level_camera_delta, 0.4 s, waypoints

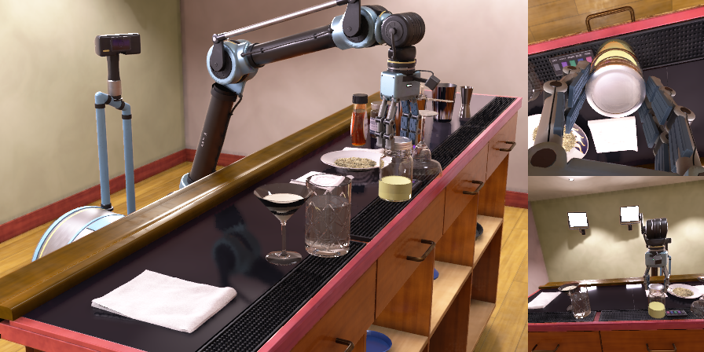R 312 429 1736, -1 100 0, -79 0 -61, 67. Camera 576, 0 29 96, 100 1 0

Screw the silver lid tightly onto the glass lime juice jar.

R500509500500500500488
